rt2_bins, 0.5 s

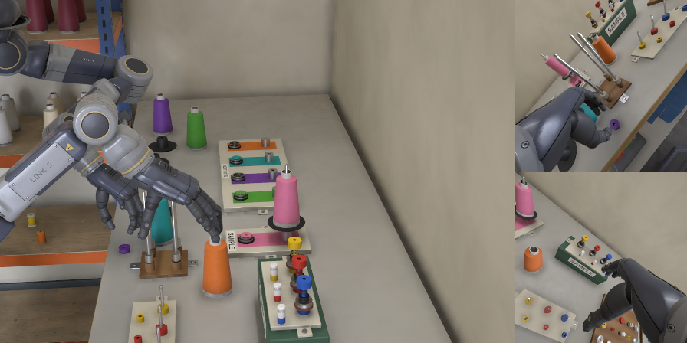R 478 -406 1087, 0 0 -100, 100 -1 0, 96, tips 15 -12 123, 21 106 124, 4 106 125, -13 107 122, -28 104 102. L 337 -37 904, 4 -1 -100, -94 34 -4, 33, tips 14 -23 124, 24 -71 125, 6 -71 125, -10 -40 66, -21 -39 60. Base. Camera 530 -1515 1693, 6 91 -41, 100 -8 -1

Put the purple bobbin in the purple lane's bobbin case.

0 128 128 128 128 128 128 0 128 128 128 128 128 128 128 128 128 128 128 128 128 128 128 129 129 102 128 128 128 168 128 128 128 128 128 128 128 128 128 128 128 128 128 128 128 128 128 128
